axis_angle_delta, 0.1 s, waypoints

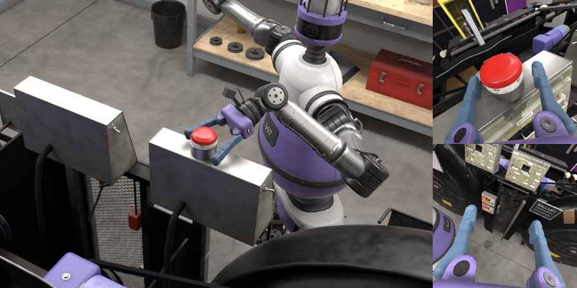R 390 -297 1499, 44 80 -40, 88 -48 -1, 100. L 554 487 1498, 90 31 -29, 33 -94 0, 96. Camera 896 1601 2510, -24 -72 -65, -96 28 4

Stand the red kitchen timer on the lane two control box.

right position: 0.0 0.0 0.0
left position: -0.8 -0.3 0.3; rotation: -0.42 -0.13 -0.90 0.3; gripper: 10.0
